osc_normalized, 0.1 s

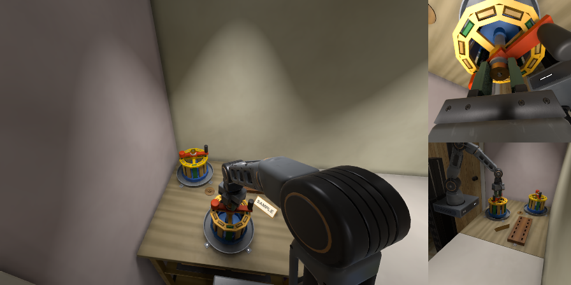R 398 154 196, 0 0 -100, -55 -83 0, 30. Base. Camera 27 177 769, 80 10 -59, 12 -99 0

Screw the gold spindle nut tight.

[0.000, 0.000, 0.000, 0.000, 0.000, -0.328, 1.00, 0.000, 0.000, 0.000]
